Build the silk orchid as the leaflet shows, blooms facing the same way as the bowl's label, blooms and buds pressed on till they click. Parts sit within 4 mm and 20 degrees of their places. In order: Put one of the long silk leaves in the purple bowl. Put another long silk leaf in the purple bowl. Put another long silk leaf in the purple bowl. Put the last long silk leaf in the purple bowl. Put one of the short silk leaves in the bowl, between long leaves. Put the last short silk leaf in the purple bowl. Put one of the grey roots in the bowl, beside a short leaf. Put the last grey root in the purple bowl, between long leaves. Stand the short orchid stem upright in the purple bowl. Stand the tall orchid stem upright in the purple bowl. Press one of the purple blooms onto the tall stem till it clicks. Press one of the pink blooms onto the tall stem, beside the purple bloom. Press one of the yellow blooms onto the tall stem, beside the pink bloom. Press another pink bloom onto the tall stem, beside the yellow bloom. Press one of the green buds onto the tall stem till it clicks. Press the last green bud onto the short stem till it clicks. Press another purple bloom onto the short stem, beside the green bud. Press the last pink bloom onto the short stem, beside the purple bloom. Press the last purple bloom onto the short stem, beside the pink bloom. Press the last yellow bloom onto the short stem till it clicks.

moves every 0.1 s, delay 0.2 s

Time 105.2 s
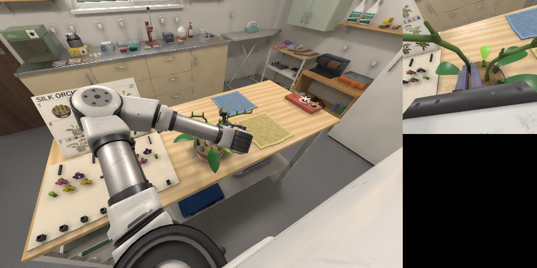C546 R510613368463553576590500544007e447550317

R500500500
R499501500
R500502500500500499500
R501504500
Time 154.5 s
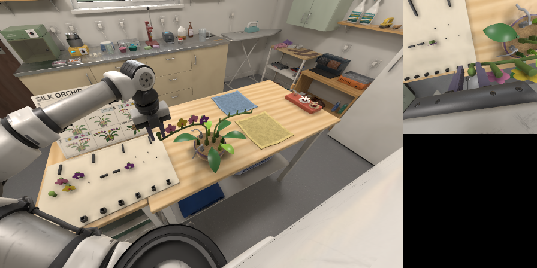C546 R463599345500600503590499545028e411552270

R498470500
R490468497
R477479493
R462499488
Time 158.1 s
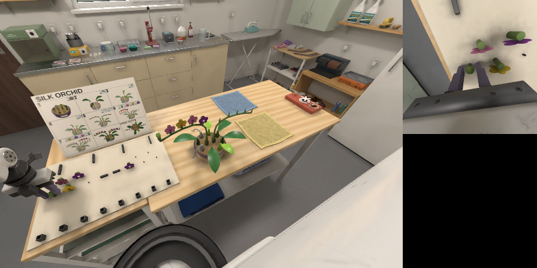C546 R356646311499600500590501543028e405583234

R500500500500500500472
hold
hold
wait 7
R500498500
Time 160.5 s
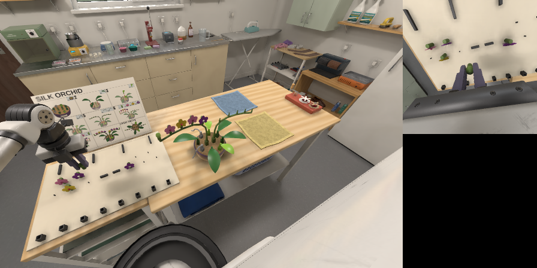C546 R399615328498600500590502544016e405567239

R556473523e505469529
R556473523499500500500e508463531
R555473523
R555474523
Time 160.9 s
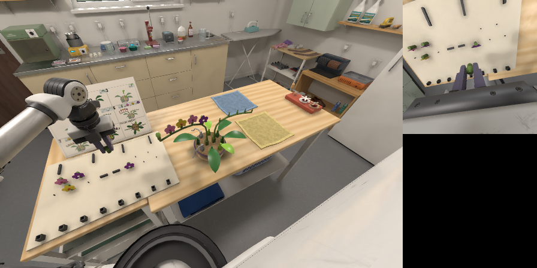C546 R424603338498600500590502544016e407556251

R555473522
R555473522
R555473523e517488544
R555475524e520489545
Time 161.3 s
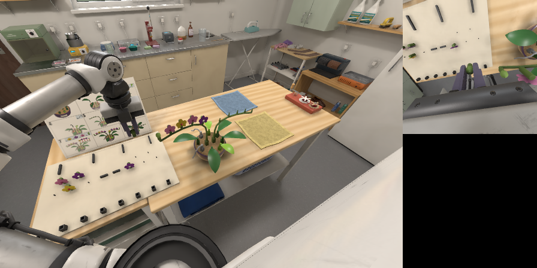C546 R451590348498600500590502544016e413546268

R556477524500500500500e525485544
R558483524e529484543
R559490524e532487543
R560496525e535491542
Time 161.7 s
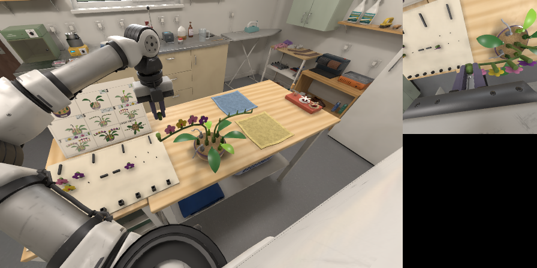C546 R476580358498600500590502544016e424540288

R560501525501500500500e538495542
R560505525e540498541
R560508525e543500539
R560511525e546504537
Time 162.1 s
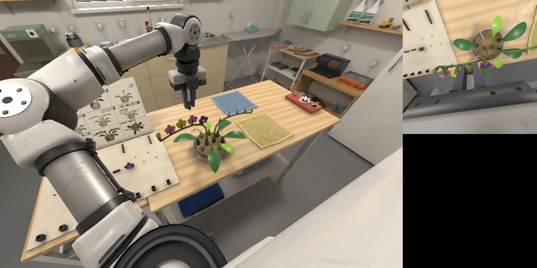C546 R499580367497600500590503544016e440537306

R559512525501500500500e549507535
R559512525
R560512525501500500500
R560512525
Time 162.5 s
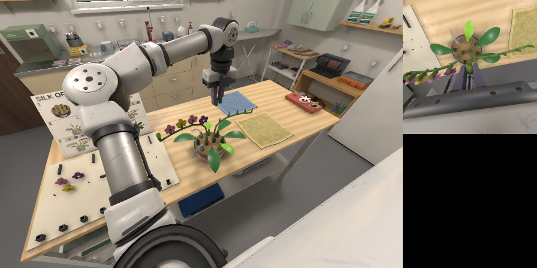C546 R528585379497600500590503544016e462540321

R559512525
R556513524501500500500
R550513522
R535515516
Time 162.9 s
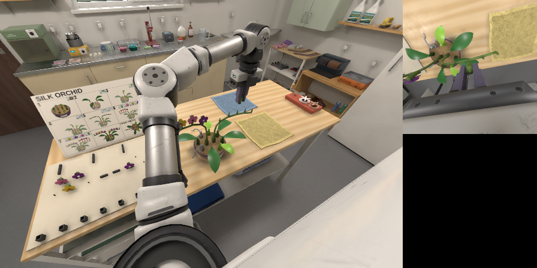C546 R551589388497600499590503544016e489545330

R518515509
R505510504
R500504502
hold
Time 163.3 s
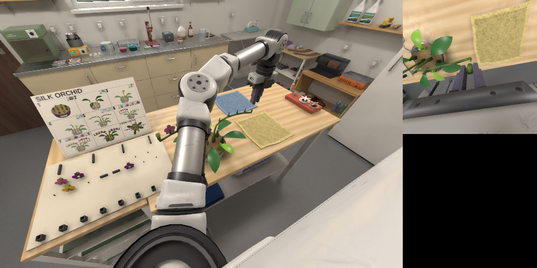C546 R564595393497600500590503544016e501549331

hold
hold
R500502500
R500505499501500500500
R499506499
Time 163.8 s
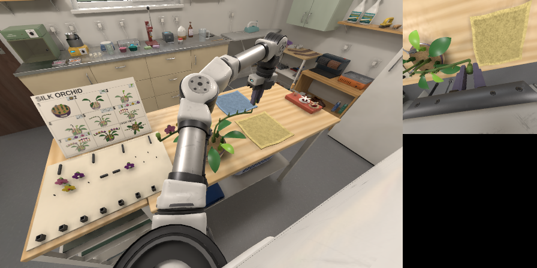C546 R564595393497600500590503544016e501550331

R499506499
R500506500
R500506500
R500505500
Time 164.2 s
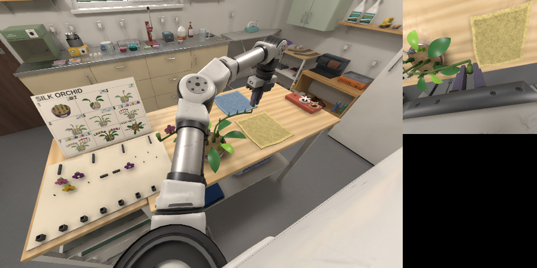C546 R564598393497600501590502544016e499550332

R500505500
R500505500
R500505500
R500505500
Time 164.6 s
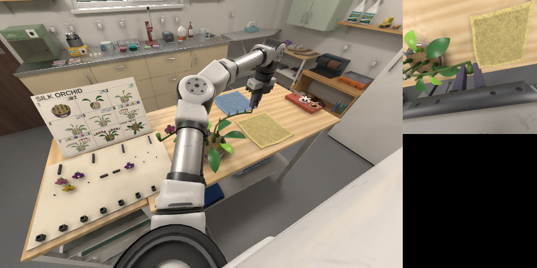C546 R564600393497600501590502544016e499551332

R500505500501500500500
R499505500
R499505500
R500506500
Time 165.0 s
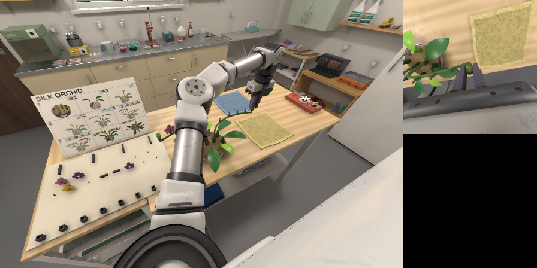C546 R564603393497600502590502544016e498552332

R500506500
R500500500500500500500
R499499500
hold
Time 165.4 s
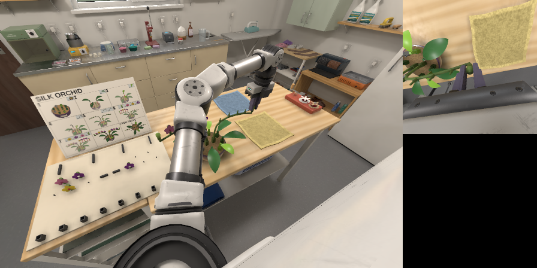C546 R564604393497600502590502544016e498553332

hold
hold
hold
R499501500500500500510
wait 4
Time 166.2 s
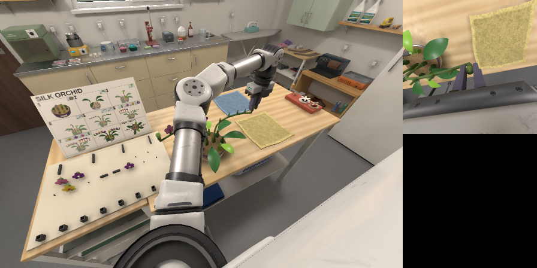C546 R564603393497600502590501544016e497552332

hold
R500499500
R500496500
R500492500
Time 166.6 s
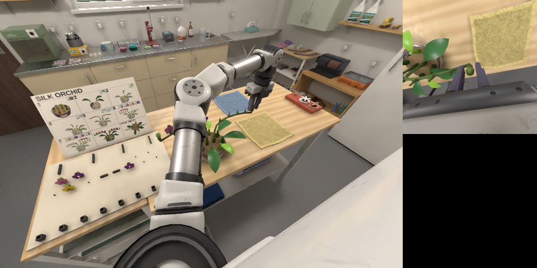C546 R564603393497600502590501544026e497552332

R500486500
R500480500
R492478497
R480479493
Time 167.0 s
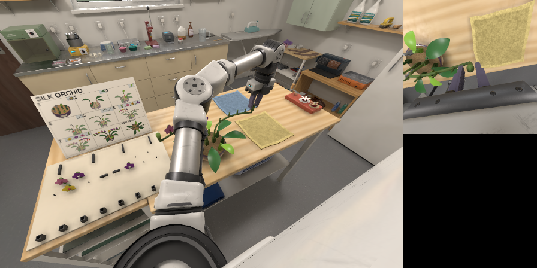C546 R564598393497600502590501544026e498550331

R462482487499500500500
R447487481
R439490478
R437491478
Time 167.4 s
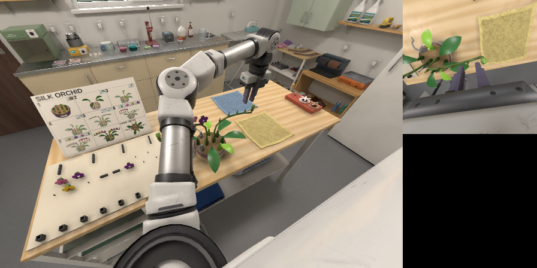C546 R546589387497600502590501543026e482544328

R438491478
R437491477
R437491477498500500500
R437492478
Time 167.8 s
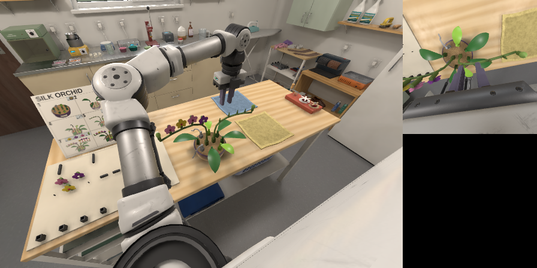C546 R519585377497600502590501543026e456539318

R437497478
R437503477
R439513478499500499500
R442523480e461518465
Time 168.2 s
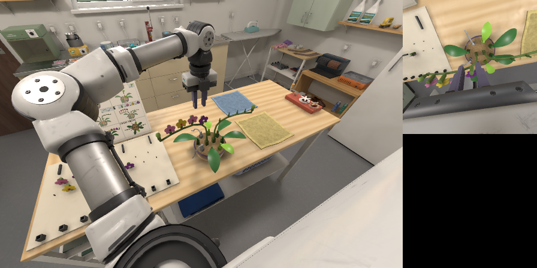C546 R495584369497600501590502543026e436538302

R445531481
R447535481499500500500
R448536481
R448536481
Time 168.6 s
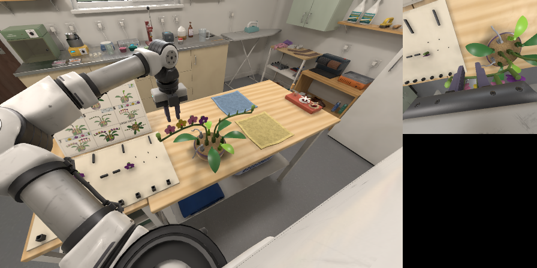C546 R467599360499600500590501543026e420547286

R447537481
R447536481
R448536482
R448536482499500500500
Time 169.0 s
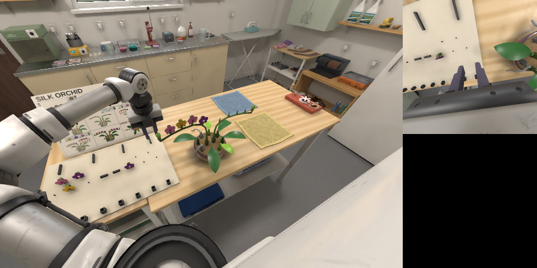C546 R444615352498600500590502543026e410556271

R450536483
R454534484500500500500
R466530488
R482524493
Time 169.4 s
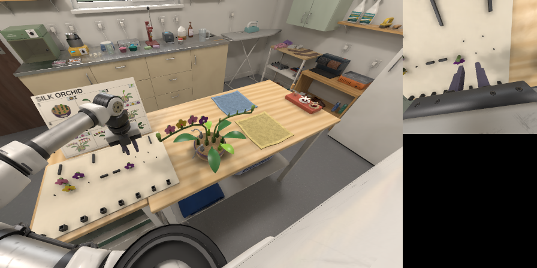C546 R423630345499600499590501543026e406564258

R493514498e498512495
R498505500e499507498
R500501500e500501500
hold
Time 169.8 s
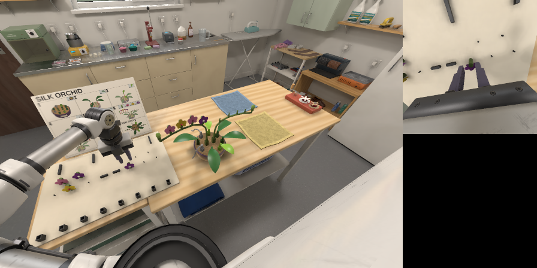C546 R420635344499600499590502543026e405569256

hold
R500503501501500500500
R500508502
R500514502501500500500
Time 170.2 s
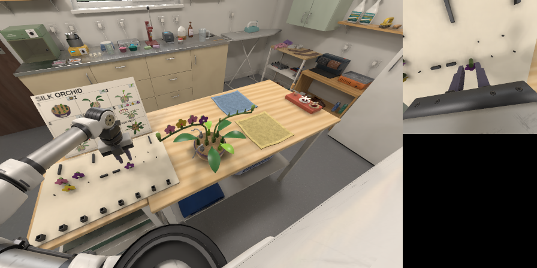C546 R420636344498600500590502543026e405569256

R501519501
R501519500
R500516500
R499510500
